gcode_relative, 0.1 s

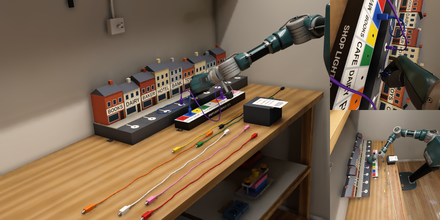R 725 -145 70, 61 -51 -60, 64 77 -1, 0, tips 14 45 122, 15 65 128, 7 45 63, -11 43 56, -22 42 51. Base. Camera -220 1154 550, 62 -71 -32, -77 -64 -8

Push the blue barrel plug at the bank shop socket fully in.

G91 G1 X-0.5 Y1.0 Z2.5 A-1.0 B-1.4 C0.1 S0.2
